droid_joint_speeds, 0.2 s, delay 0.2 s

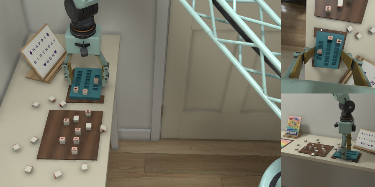R joints 49 61 86 1 30 41, 626 -670 33, 4 -3 -100, 100 0 4, 115. Torso joints 244. Base. Camera 406 424 1035, 1 -71 -70, -100 -2 1

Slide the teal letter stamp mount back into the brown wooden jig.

[-0.01, 0.05, -0.12, -0.07, 0.17, 0.07, 0.39, 0.000, 0.000, 0.000, 0.00]
